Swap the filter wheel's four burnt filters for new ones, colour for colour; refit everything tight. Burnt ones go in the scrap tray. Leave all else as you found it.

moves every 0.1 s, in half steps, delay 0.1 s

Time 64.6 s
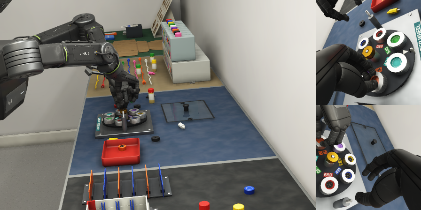C517 R465622670500600500573500568030t513518604i520561606m506561605r491534556l482533550e403567595 L455638705500600500440500580009t513471604i520449605m505449605r492466555l482467550e419576793

L497518501m500498500
L497522501t500502500
L499528502m500497501
L499530502t500503501i500497501
L499530502m500497501
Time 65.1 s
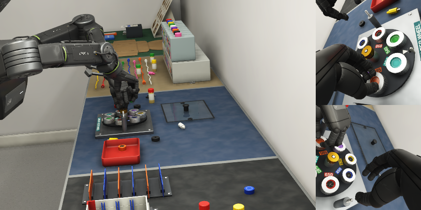C517 R464622670500600500573500568030t513518604i520561606m506561605r491534556l482533550e403567595 L455639704500600499440501580011t512473604i519450604m505449604r492466555l482467550e419577793

L498530503t501502501i501495501
Lm500496501
Li501494502
Lt501500500i501496501m500498501
L499526502t502494499i500499501m500501500l500500499
L499512502t501499500i501496501m500498501
L499492502t501508501i501490502m500491501
L500460500500498500500t501514501i501486501m500487501
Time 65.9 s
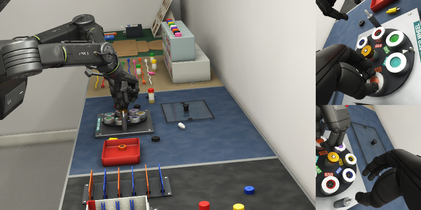C517 R465622670500600500573500568030t513518604i520561606m506561605r491534556l482533550e404567595 L455639705500600500440500580011t512473604i519449604m505448604r492466555l482467550e419577793

L506428494500494500500t500515501i500485501m500487501l500500501e493462496
L531422475501472498500t500509500
R496498499 L560440454501450498500t500503500i500497500m500498500
L584478436500434500500
L590510435500432500500
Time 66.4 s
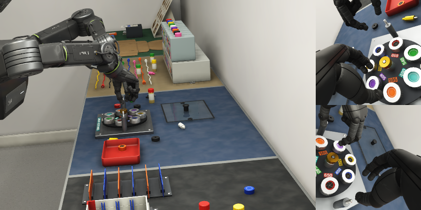C517 R465622671500600500573500568030t513518604i520561606m506561605r491534556l482533550e403567595 L461627701500600500429500570041t513487605i520434605m505434605r492466555l482467550e420570788

L566546453498450499500i500501500e543508411
L534566475499472497500
L508564491
L498552499
L499540502
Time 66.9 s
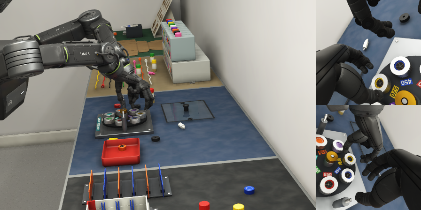C517 R465622670500600500573500568030t513518604i520561606m506561605r491534556l482533550e403567595 L474636692499600500410499543040t513487605i520435605m505434605r492466555l482467550e429572772

L499530502
L498516499
hold
hold
hold
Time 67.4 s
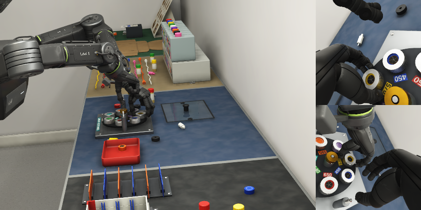C517 R465622670500600500573500568030t513518604i520561606m506561605r491534556l482533550e403567595 L474642692500600500410500543040t513487605i520435605m505434605r492466555l482467550e430575771

hold
L499500502
L498500503
L499500504
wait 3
Lt499497500i500503500m500503500
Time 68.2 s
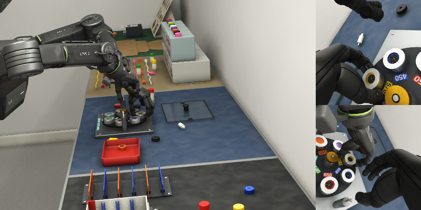C517 R465622670500600500573500568030t513518604i520561606m506561605r491534556l482533550e403567595 L474642692500600500410500543040t513487605i520435605m505434605r492466555l482467550e430576771

L497500501t499495500i500505500m500505500
Lt500495500i500505500m500505500
Lt500494500i500505500m500505500
Lt500495500i500501500m500505500
Lt500493498i499504499m500503499
Lt502478493i499511497m500509496r500500498l501500498
Lt504466487i498517495m499516493
Lt504463484i498519494m499517492r500500497l501500498
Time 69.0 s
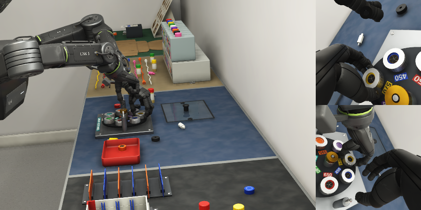C517 R465622670500600500573500568030t513518604i520561606m506561605r491534556l482533550e403567595 L474642692500600500410500543029t513482604i520440605m505440605r492466555l482467550e430576771

L499496502i497520494m500518493l500500498
L499494502t504464484r500500498l500500498
L500490500r500500498l500500498
L498488499r500500498l500500498
L497486501
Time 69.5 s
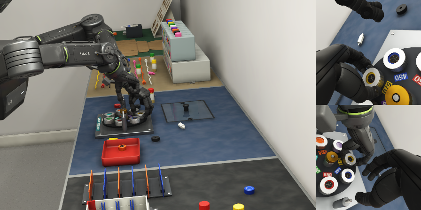C517 R465622670500600500573500568030t513518604i520561606m506561605r491534556l482533550e403567595 L474642692500600500410500543028t513481604i520440605m505441605r492466551l482467547e430575771

L497482501r499500498l500499498
L497486501
L499488502
L499492502m499518492r500499498l500499499
hold
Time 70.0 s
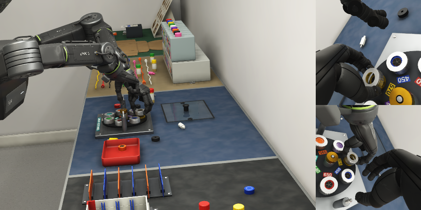C517 R465622670500600500573500568030t513518604i520561606m506561605r491534556l482533550e403567595 L474639692500600500410500543028t513481604i520440605m506441605r491466549l482466544e430574772

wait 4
L498498499
hold
hold
L497498501
hold
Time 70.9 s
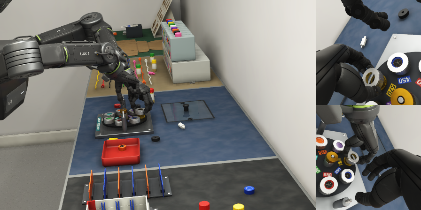C517 R465622670500600500573500568030t513518604i520561606m506561605r491534556l482533550e403567595 L474638692500600500410500543028t513481604i520440605m505441605r492465547l482465543e429574772

hold
Rt500499500 L496482502t503466486i498518494m500517493r500499499l500500499
R498500503 L491468506t502471489i499516495m500515494
R503502517 L475456522t502474491i499514496m500513495e483474525
R509506533 L459454540t502476493i498513497m499512496r500499500e473472544
R519512554500502500500 L441454559t502477493i498512497m499511496e461472561
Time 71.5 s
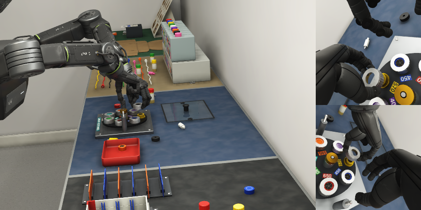C517 R466623672500600500573500568031t512517604i520561606m506561605r491534556l482533550e404567596 L472633694500600500410500543028t512481604i521441605m505441605r492464547l481465542e428571774

R527518571500504500500 L431458569t502478493i498511497m500510496
R534528586500504500500 L430462568t502479494
R534540588500504500500e551514585 L437468561t502480495m500510497
R526552568 L449474547t502481495i498510498
R515562539 L462480535m500509497
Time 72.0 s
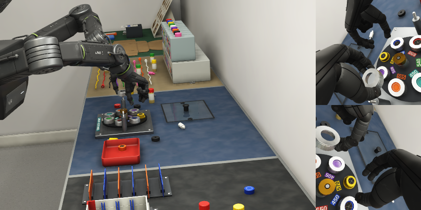C517 R473629689499600500575501567031t512517604i520561606m506561605r491534556l482533550e414568610 L458624708500600500410501543029t512482604i520441605m505441605r492464547l481465542e418567790

R504558515 L478488519
R501546503
R498534499 L496498499
R498524499
hold
